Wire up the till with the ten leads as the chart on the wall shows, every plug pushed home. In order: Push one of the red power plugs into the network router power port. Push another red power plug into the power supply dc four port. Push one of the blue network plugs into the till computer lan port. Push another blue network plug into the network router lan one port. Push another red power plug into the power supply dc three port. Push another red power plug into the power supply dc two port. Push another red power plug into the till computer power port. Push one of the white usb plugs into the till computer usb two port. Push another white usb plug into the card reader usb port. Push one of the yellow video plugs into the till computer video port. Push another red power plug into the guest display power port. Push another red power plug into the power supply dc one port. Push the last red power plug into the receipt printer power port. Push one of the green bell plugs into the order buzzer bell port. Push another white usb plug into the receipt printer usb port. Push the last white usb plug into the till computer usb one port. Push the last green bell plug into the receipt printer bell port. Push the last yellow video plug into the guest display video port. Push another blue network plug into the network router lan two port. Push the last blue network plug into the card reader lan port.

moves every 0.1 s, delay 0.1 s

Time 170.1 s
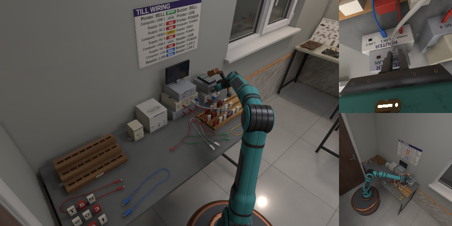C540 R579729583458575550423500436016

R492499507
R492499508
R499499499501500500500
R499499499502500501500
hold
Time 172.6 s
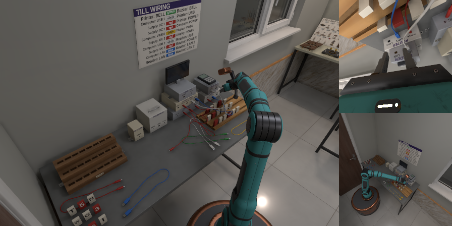C540 R598720570476575562407499465039

R582504456501546500500
R581508457501546500500
R578512458501545499500
R575516461501544499500
R569521464500544499500
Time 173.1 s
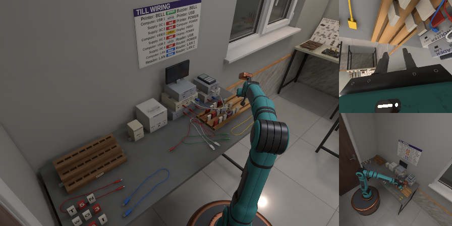C540 R631724553517575564404498528039

R564526468500543499500
R552528475500540499500
R539529482500535498500
R524525489500527498500
R512518495500519498500
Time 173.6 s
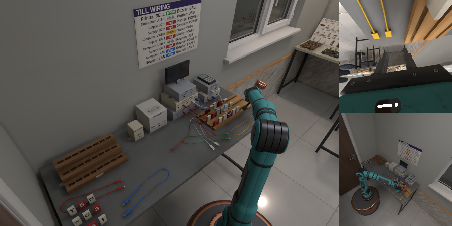C540 R650733544544575550426498567039

R505510498
hold
hold
R500500499500501500500
hold
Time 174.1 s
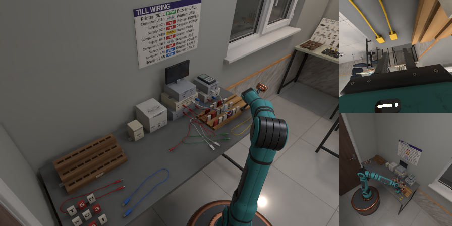C540 R652737544551574544435499576039

hold
hold
R499498499
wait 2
R500503499
R501508500
R503517503499499500500
R506523505499498499500
R506527505
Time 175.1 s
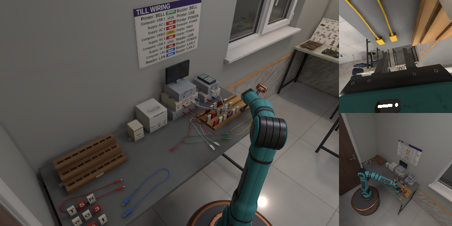C540 R652740545550574544435499576039

R505527504
R502524502
R501520501
R500515499
R499510499
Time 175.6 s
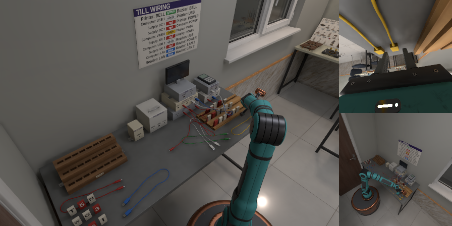C540 R654749546550574544434500575039

hold
R499502499
hold
hold
R500498499500500500461
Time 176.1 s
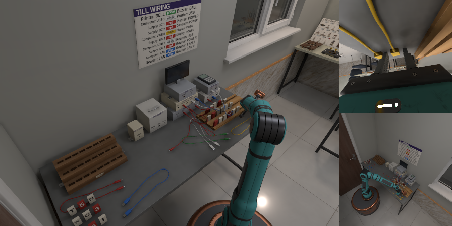C540 R654752546550574544434500575039

R500498499
hold
hold
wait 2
R498488498
R495476496
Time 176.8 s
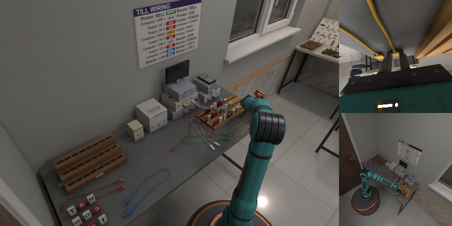C540 R654752546550574544434500575020

R486456491
R476441486
R465430481499500501500
R457426478
R451428476
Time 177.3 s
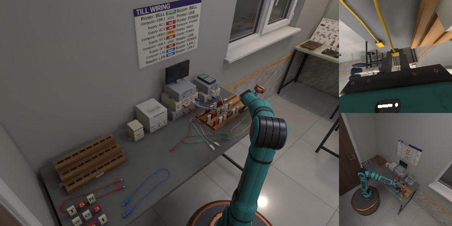C540 R647735542550574544434500575020

R446430476
R441433476500499501500
R438435478499498501500
R433439480499493501500
R430442482499488501500
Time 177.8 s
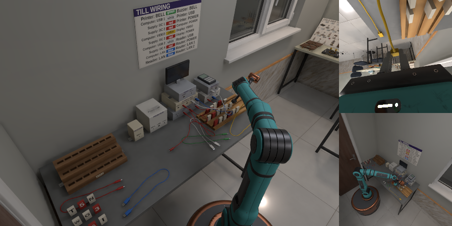C540 R626709534549575544434500575020

R425448484499481501500
R422452486500476501500
R417459488500471501500
R414466489500468501500
R411476490500464501500
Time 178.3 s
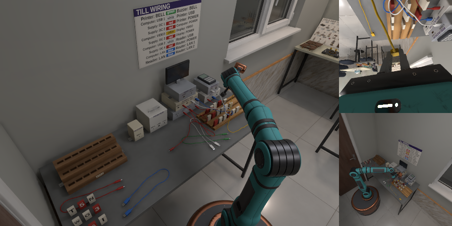C540 R601692529538576553419501558020

R409486491500462501500
R410499492501460501500
R412511493501459502500
R418526495501458502500
R426540498501458502500
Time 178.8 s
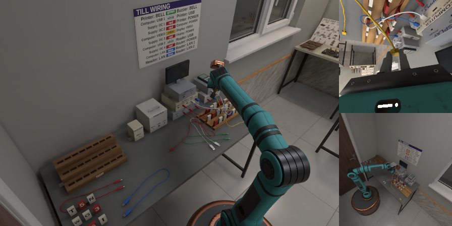C540 R567687525510576564401501514020

R439555503501459501500
R452567509502461502500
R464575517502463502500
R473576524502467502500
R479567529501472501500
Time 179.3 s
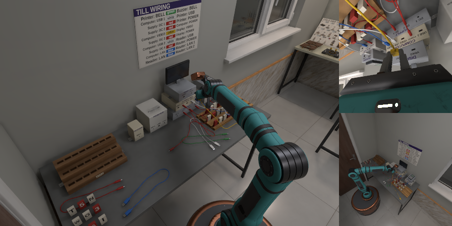C540 R544707526475575561407500462020

R482555530501478501500
R484539527501485501500
R486525522501490501500
R490513514
R494505507500497500500
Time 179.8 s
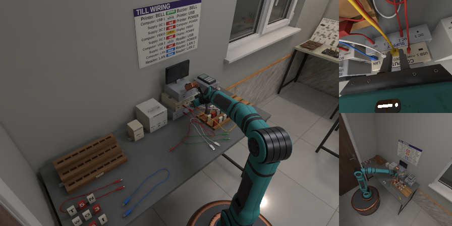C540 R536728537458574552422500437020

hold
hold
hold
hold
hold
